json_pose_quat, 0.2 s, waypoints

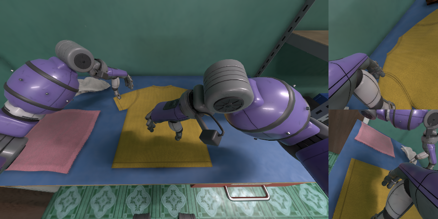R 374 -1 869, 0 0 -100, 39 92 0, 73, tips 15 3 125, 21 90 126, 4 92 125, -12 90 122. L 596 184 853, 0 0 -100, -88 47 0, 64, tips 15 -11 125, 21 -88 126, 4 -92 125, -12 -92 122. Base. Head 0 49. Camera 197 0 1179, 66 0 -75, 0 -100 0
{"right": {"position": [0.374, -0.001, 0.869], "rotation": [0.001, -0.197, -0.980, 0.000], "gripper": 0.073, "thumb": [0.015, 0.003, 0.125], "index": [0.021, 0.090, 0.126], "middle": [0.004, 0.092, 0.125], "ring": [-0.012, 0.090, 0.122]}, "left": {"position": [0.596, 0.184, 0.853], "rotation": [0.000, -0.515, 0.857, 0.000], "gripper": 0.064, "thumb": [0.015, -0.011, 0.125], "index": [0.021, -0.088, 0.126], "middle": [0.004, -0.092, 0.125], "ring": [-0.012, -0.092, 0.122]}, "base": [0.000, 0.000, 0.000], "head": [-0.001, 0.849]}

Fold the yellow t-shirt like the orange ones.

{"right": {"position": [0.357, 0.035, 0.864], "rotation": [0.002, -0.146, -0.989, -0.004], "gripper": 0.066, "thumb": [0.015, 0.006, 0.125], "index": [0.021, 0.086, 0.126], "middle": [0.004, 0.087, 0.125], "ring": [-0.012, 0.085, 0.122]}, "left": {"position": [0.601, 0.196, 0.849], "rotation": [0.000, -0.462, 0.887, 0.000], "gripper": 0.065, "thumb": [0.015, -0.012, 0.124], "index": [0.021, -0.088, 0.125], "middle": [0.004, -0.090, 0.125], "ring": [-0.012, -0.086, 0.122]}, "base": [0.001, 0.000, 0.001]}
